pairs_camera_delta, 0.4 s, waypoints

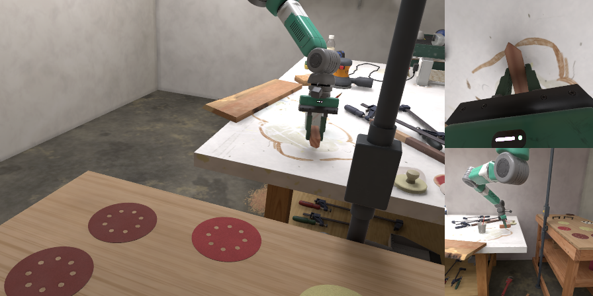R 279 -35 1135, -8 98 18, -99 -10 11, 27. Base. Camera 1325, 5 -91 -42

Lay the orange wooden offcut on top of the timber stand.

position x=-81 y=+5 z=-128 rotation rx=-0.1 ry=+0.0 rz=+0.3 grip=-9 | base forward=+0 left=+0 turn_left=+0.0
